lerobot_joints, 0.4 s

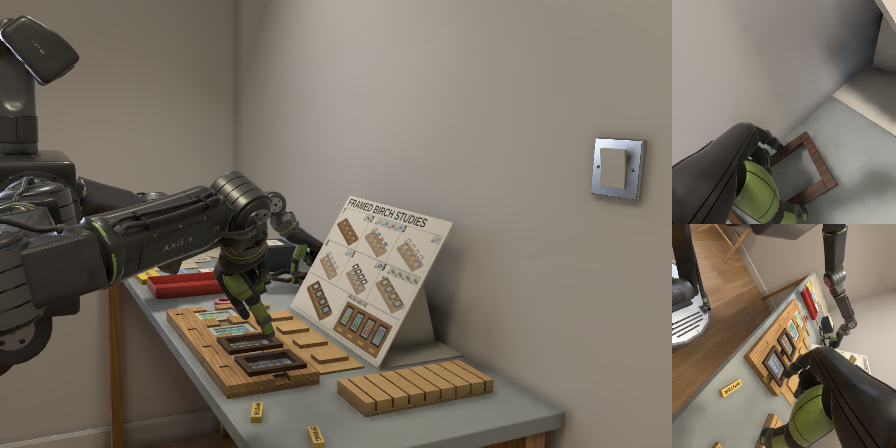R joints 99 103 -88 127 125 -68 -83, 319 -325 165, 42 4 -91, -9 100 0, 47, tips 15 4 125, 15 90 126, 6 43 74, -10 41 66, -21 39 60. L joints 69 31 -46 40 59 -57 -8, 703 362 34, 1 -1 -100, -99 11 -1, 50, tips 15 -4 125, 15 -94 126, 6 -44 65, -10 -41 58, -21 -41 53. Torso joints 345. Base. Camera 19 -1223 461, 42 89 -16, 91 -42 3
{"right_j1.pos": 99.2, "right_j2.pos": 103.4, "right_j3.pos": -87.9, "right_j4.pos": 126.7, "right_j5.pos": 125.1, "right_j6.pos": -67.8, "right_j7.pos": -83.2, "right_grip.pos": 49, "right_thumb_x.pos": 15.3, "right_thumb_y.pos": 4.3, "right_thumb_z.pos": 124.8, "right_index_x.pos": 14.6, "right_index_y.pos": 89.5, "right_index_z.pos": 125.7, "right_middle_x.pos": 6.2, "right_middle_y.pos": 43.2, "right_middle_z.pos": 73.9, "right_ring_x.pos": -9.9, "right_ring_y.pos": 40.7, "right_ring_z.pos": 65.6, "right_little_x.pos": -21.4, "right_little_y.pos": 39.1, "right_little_z.pos": 59.7, "left_j1.pos": 68.7, "left_j2.pos": 31.4, "left_j3.pos": -46.1, "left_j4.pos": 39.6, "left_j5.pos": 59.1, "left_j6.pos": -57.5, "left_j7.pos": -7.9, "left_grip.pos": 52, "left_thumb_x.pos": 15.1, "left_thumb_y.pos": -3.7, "left_thumb_z.pos": 124.6, "left_index_x.pos": 15.3, "left_index_y.pos": -93.7, "left_index_z.pos": 125.8, "left_middle_x.pos": 6.4, "left_middle_y.pos": -43.6, "left_middle_z.pos": 65.2, "left_ring_x.pos": -9.6, "left_ring_y.pos": -40.6, "left_ring_z.pos": 57.9, "left_little_x.pos": -21.3, "left_little_y.pos": -40.5, "left_little_z.pos": 52.7, "t1.pos": 345.3, "forward.pos": 0.0, "left.pos": 0.0, "turn_left.pos": 0.0}

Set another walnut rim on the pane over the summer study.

{"right_j1.pos": 99.2, "right_j2.pos": 103.4, "right_j3.pos": -87.8, "right_j4.pos": 126.7, "right_j5.pos": 125.1, "right_j6.pos": -67.8, "right_j7.pos": -83.2, "right_grip.pos": 49, "right_thumb_x.pos": 15.4, "right_thumb_y.pos": 4.2, "right_thumb_z.pos": 124.8, "right_index_x.pos": 14.6, "right_index_y.pos": 89.0, "right_index_z.pos": 125.7, "right_middle_x.pos": 6.2, "right_middle_y.pos": 43.2, "right_middle_z.pos": 73.6, "right_ring_x.pos": -9.9, "right_ring_y.pos": 40.8, "right_ring_z.pos": 65.2, "right_little_x.pos": -21.2, "right_little_y.pos": 39.1, "right_little_z.pos": 59.8, "left_j1.pos": 59.7, "left_j2.pos": 46.4, "left_j3.pos": -45.1, "left_j4.pos": 68.5, "left_j5.pos": 68.0, "left_j6.pos": -63.7, "left_j7.pos": -9.3, "left_grip.pos": 37, "left_thumb_x.pos": 15.2, "left_thumb_y.pos": -14.8, "left_thumb_z.pos": 124.4, "left_index_x.pos": 15.2, "left_index_y.pos": -82.5, "left_index_z.pos": 126.4, "left_middle_x.pos": 6.4, "left_middle_y.pos": -44.8, "left_middle_z.pos": 62.5, "left_ring_x.pos": -10.2, "left_ring_y.pos": -41.6, "left_ring_z.pos": 56.5, "left_little_x.pos": -21.3, "left_little_y.pos": -41.5, "left_little_z.pos": 51.1, "t1.pos": 344.8, "forward.pos": -0.1, "left.pos": 0.1, "turn_left.pos": 0.0}
